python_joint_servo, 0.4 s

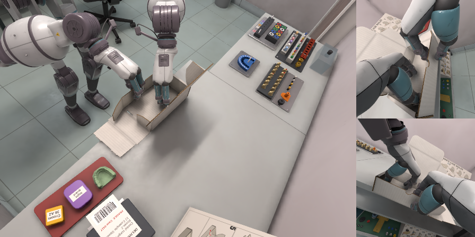R joints 21 25 -24 127 -6 -70 43, 618 -128 895, 34 8 -94, 94 -9 33, 5, tips 22 43 153, 31 68 155, 5 70 155. L joints 54 23 -50 103 34 -69 -4, 688 -50 874, 19 10 -98, -57 82 -3, 69, tips 21 -13 153, 30 -102 155, 6 -102 154. Torso joints 518. Base. Camera 926 -480 1498, -18 50 -85, 80 58 18
right.servo_j([0.367, 0.428, -0.427, 2.215, -0.103, -1.218, 0.747])
right.gripper.move(0.005)
right.move_thumb(0.022, 0.043, 0.153)
right.move_index(0.031, 0.068, 0.155)
right.move_middle(0.005, 0.070, 0.155)
left.servo_j([0.950, 0.397, -0.879, 1.800, 0.586, -1.207, -0.064])
left.gripper.move(0.069)
left.move_thumb(0.021, -0.013, 0.153)
left.move_index(0.030, -0.102, 0.155)
left.move_middle(0.006, -0.102, 0.154)
torso.move(0.518)
base.move(0.000, 0.000, 0.000)

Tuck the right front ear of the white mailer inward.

right.servo_j([0.376, 0.427, -0.425, 2.227, -0.096, -1.235, 0.742])
right.gripper.move(0.032)
right.move_thumb(0.021, 0.031, 0.153)
right.move_index(0.030, 0.084, 0.154)
right.move_middle(0.005, 0.083, 0.155)
left.servo_j([0.944, 0.400, -0.879, 1.794, 0.584, -1.193, -0.069])
left.gripper.move(0.068)
left.move_thumb(0.023, -0.014, 0.154)
left.move_middle(0.006, -0.101, 0.154)
